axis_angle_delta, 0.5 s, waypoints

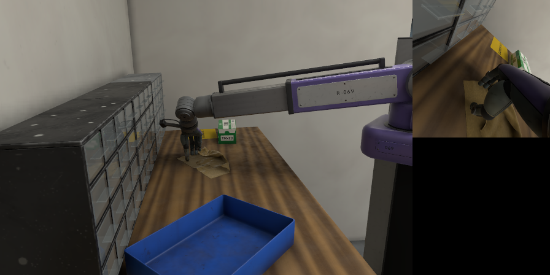R 290 -690 19, 1 1 -100, -77 -64 -1, 47, tips 16 18 122, 21 78 123, 3 82 123, -12 78 120, -28 80 107. Camera 1093 163 423, -70 -66 -28, -68 73 -3

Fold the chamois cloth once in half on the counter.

position: 0.0 0.0 1.9; rotation: 0.02 0.01 1.00 2.9; gripper: 4.6; thumb: 0.0 0.0 0.0; index: 0.0 0.0 0.0; middle: 0.1 -0.4 -0.1; ring: 0.0 0.1 0.0; little: 0.0 0.1 0.0
